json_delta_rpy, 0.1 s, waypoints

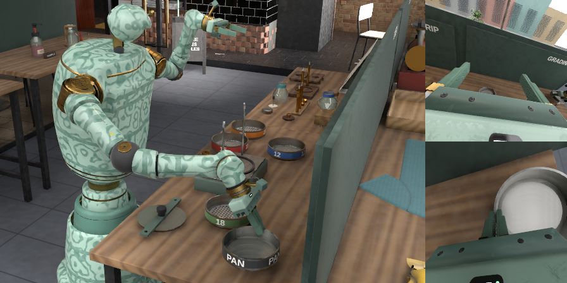R 740 -297 84, 51 0 -86, -1 -100 -1, 4. L 377 470 482, 99 -3 -16, -2 -100 5, 110. Base. Camera 1080 -1500 888, -35 85 -39, 92 39 2

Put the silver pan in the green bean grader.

{"right": {"position": {"x": -11.0, "y": 103.8, "z": 50.0}, "rotation": {"roll": -0.4, "pitch": -0.1, "yaw": 10.7}, "grip": 0.00}, "left": {"position": {"x": -0.7, "y": 0.3, "z": 0.1}}, "base": {"forward": -0.1, "left": 0.6, "turn_left": 0.0}}
